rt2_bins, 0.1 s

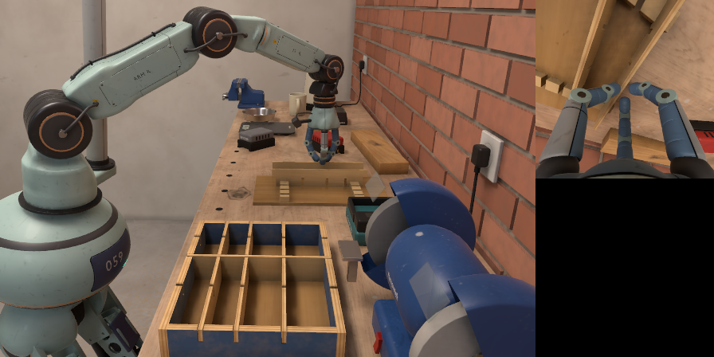R 463 461 69, 1 0 -100, -22 98 0, 15, tips 0 -16 146, 13 8 147, -13 8 146. Base. Camera 619 -784 480, -23 91 -36, 97 25 0

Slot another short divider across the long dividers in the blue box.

0 128 128 126 128 128 128 237 128 132 128 125 125 128 131 127 128 128 128 128
